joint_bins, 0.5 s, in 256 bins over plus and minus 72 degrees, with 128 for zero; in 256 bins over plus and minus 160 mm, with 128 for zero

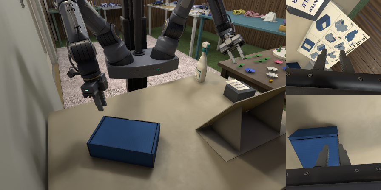R joints 21 37 16 87 -26 54 -57, 526 -291 769, 7 13 -99, -88 47 0, 21. L joints -12 22 -67 127 -72 -56 -16, 446 390 846, 87 -12 -48, 44 60 66, 30. Torso joints 370. Base. Camera 1107 -272 1186, -81 21 -55, 26 96 -2

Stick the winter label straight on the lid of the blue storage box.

128 128 128 127 128 129 127 50 178 155 140 126 126 79 70 70 128 128 128 128
